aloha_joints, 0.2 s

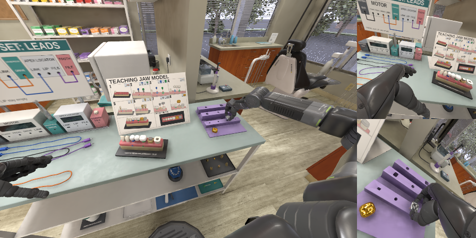R joints 105 82 -112 94 74 -46 29, 490 -506 59, 0 0 -100, 99 -16 0, 12, tips 15 28 124, 15 66 125, 7 44 66, -10 40 59, -21 40 53. L joints 87 104 -85 140 79 -34 74, 356 265 173, 18 -68 -71, -97 -26 0, 96, tips 15 12 123, 21 -106 124, 4 -106 125, -13 -107 122, -28 -104 102. Torso joints 297. Base. Head -21 39. Camera 89 -31 516, 70 -27 -66, -35 -94 1
[1.517, 1.815, -1.478, 2.450, 1.376, -0.601, 1.288, 1.00, 0.015, 0.012, 0.123, 0.021, -0.106, 0.124, 0.004, -0.106, 0.125, -0.013, -0.107, 0.122, -0.028, -0.104, 0.102, 1.829, 1.423, -1.954, 1.636, 1.290, -0.811, 0.508, 0.13, 0.015, 0.028, 0.124, 0.015, 0.066, 0.125, 0.007, 0.044, 0.066, -0.010, 0.040, 0.059, -0.021, 0.040, 0.053, 0.297, 0.000, 0.000, 0.000, -0.359, 0.688]

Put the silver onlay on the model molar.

[1.517, 1.815, -1.479, 2.450, 1.376, -0.600, 1.287, 1.00, 0.015, 0.012, 0.123, 0.021, -0.106, 0.124, 0.004, -0.106, 0.125, -0.013, -0.107, 0.122, -0.028, -0.104, 0.102, 1.895, 1.428, -1.884, 1.680, 1.318, -0.954, 0.516, 0.00, 0.016, 0.038, 0.121, 0.017, 0.055, 0.122, 0.007, 0.044, 0.063, -0.010, 0.041, 0.057, -0.021, 0.041, 0.051, 0.297, 0.000, 0.000, 0.000, -0.359, 0.688]
